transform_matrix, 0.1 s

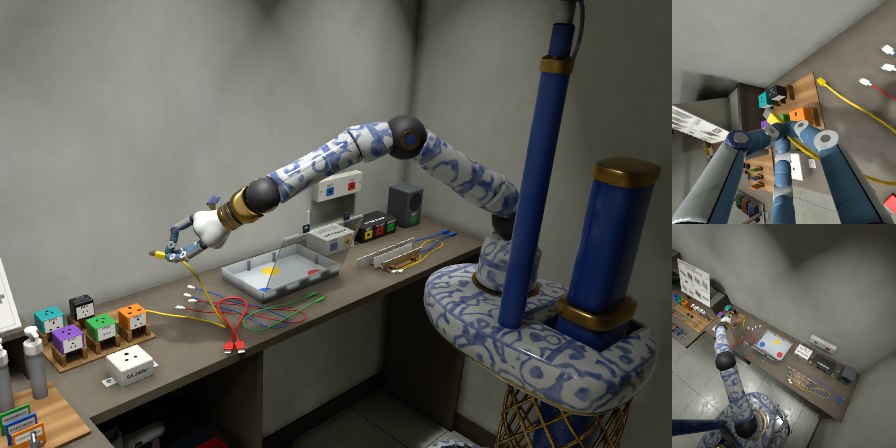R 485 655 1000, 56 57 -60, -48 -37 -80, 0, tips 0 -6 146, 7 4 148, -8 3 148. Base. Camera -658 1169 1556, 71 -61 -36, -64 -77 5
matrix: 0.677 -0.480 0.559 0.485 -0.733 -0.367 0.573 0.655 -0.070 -0.797 -0.600 1.000; gripper: 0.000; thumb: 0.000 -0.006 0.146; index: 0.007 0.004 0.148; middle: -0.008 0.003 0.148
base: 0.000 0.000 0.000

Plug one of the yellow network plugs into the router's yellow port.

matrix: 0.670 -0.429 0.606 0.482 -0.736 -0.274 0.619 0.659 -0.100 -0.861 -0.499 1.041; gripper: 0.001; thumb: 0.000 0.000 0.143; index: -0.003 -0.002 0.142; middle: 0.003 -0.002 0.141
